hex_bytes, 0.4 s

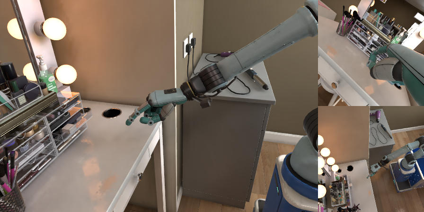R -49 415 622, -43 90 -4, -90 -43 -4, 0, tips 39 93 113, 34 131 144, 6 48 76, -12 45 70, -26 45 65. Camera 493, -2 48 88, 100 5 0

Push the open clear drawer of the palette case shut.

7B9AA4A7274A820775FFF800800800800800800800800800800800800800800800
